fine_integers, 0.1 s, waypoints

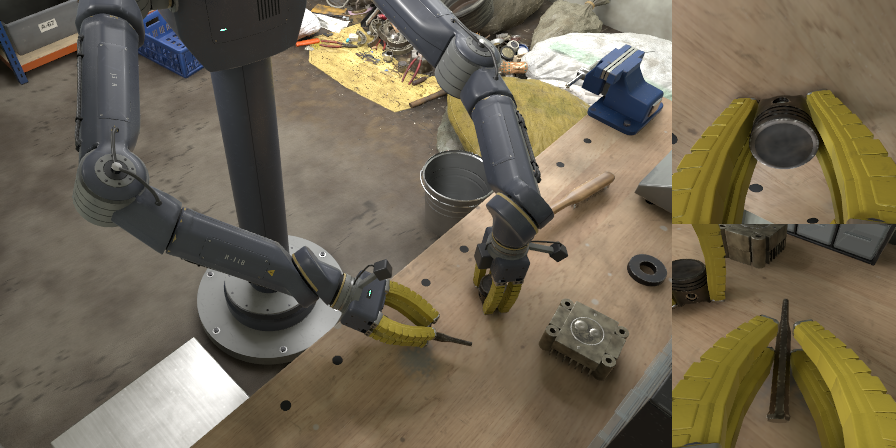R 798 -15 924, 67 66 -33, 70 -71 0, 12. L 780 144 888, 0 0 -100, 91 -41 0, 39. Camera 1182 -435 1824, -57 34 -75, 51 86 0
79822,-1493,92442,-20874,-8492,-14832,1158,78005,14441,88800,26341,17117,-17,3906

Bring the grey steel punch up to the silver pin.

78003,-824,92375,-20139,-9295,-14401,0,78004,14484,88777,26313,17122,25,3020
